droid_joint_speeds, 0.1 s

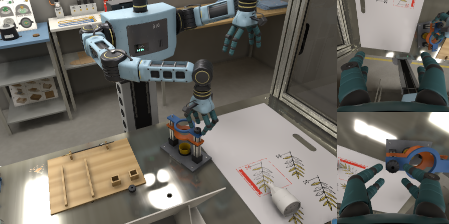R joints 87 6 -87 58 -94 90 36, 560 -17 176, 0 1 -100, -96 -26 0, 41, tips 19 -28 131, 19 28 130, -19 28 131, -19 -28 131. L joints 110 42 -79 86 -75 115 -42, 481 216 406, 0 0 -100, 0 -100 0, 112, tips 19 66 131, 19 -66 131, -19 -66 131, -19 66 131. Torso joints 721. Base. Camera 1202 -488 794, -73 38 -57, 49 87 -4

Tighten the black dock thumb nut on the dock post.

[0.01, 0.19, -0.03, 0.30, 0.03, 0.00, -2.11, 0.63, 0.000, 0.000, 0.000, 0.000, 0.000, 0.000, 0.000, 0.000, 0.000, 0.000, 0.000, 0.000, 0.00, 0.00, 0.00, 0.00, 0.00, 0.00, 0.00, 0.00, 0.000, 0.000, 0.000, 0.000, 0.000, 0.000, 0.000, 0.000, 0.000, 0.000, 0.000, 0.000, 0.000, 0.000, 0.000, 0.00]
